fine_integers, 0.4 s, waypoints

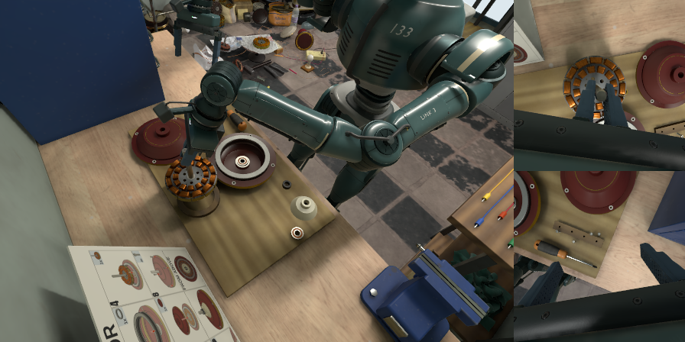R 449 -332 191, 28 20 -94, 57 -82 0, 110. L 640 -16 181, 38 -16 -91, -38 -92 0, 13. Base. Camera 750 355 667, -38 -43 -82, -82 57 8
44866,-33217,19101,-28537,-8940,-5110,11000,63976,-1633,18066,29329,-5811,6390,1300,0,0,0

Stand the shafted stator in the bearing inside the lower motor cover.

44734,-33222,19128,-28543,-8942,-5128,11000,52196,-2800,20237,28727,-7215,6345,19,8,-14,-2
